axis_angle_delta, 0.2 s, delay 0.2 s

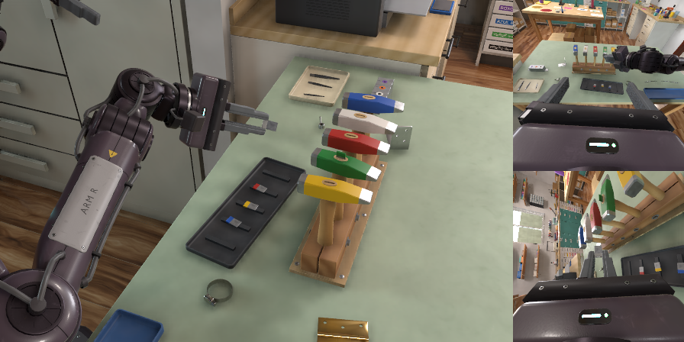R 604 -111 210, 90 -4 -43, -41 -36 -84, 14. L 432 140 345, 64 -67 -38, -72 -69 0, 110. Camera 366 -808 716, 24 73 -64, 94 -34 -3

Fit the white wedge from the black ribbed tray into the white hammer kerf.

right position: 4.0 0.4 2.5; rotation: 0.99 0.13 0.07 17.0; gripper: 0.0
left position: 0.0 0.0 0.0; rotation: 0.52 -0.85 0.09 0.1
